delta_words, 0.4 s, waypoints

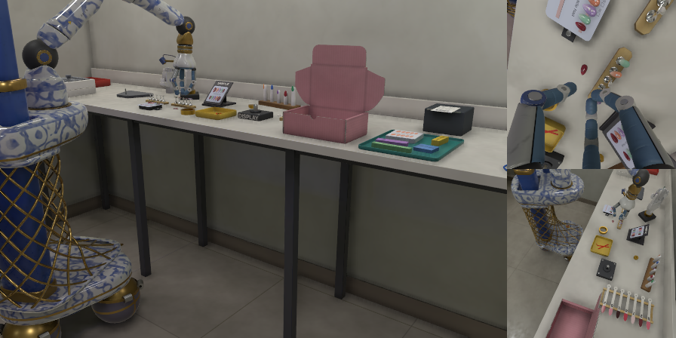R -282 285 1937, -7 99 -7, 62 10 78, 18, tips 0 -34 147, 7 4 147, -7 4 147. Base. Camera 1153, 0 30 95, 100 1 0

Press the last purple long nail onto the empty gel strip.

R right 33 down 11 away 14 tipnear 7 tipleft 5 close 1t500499500i500500500m500500500 B500500500
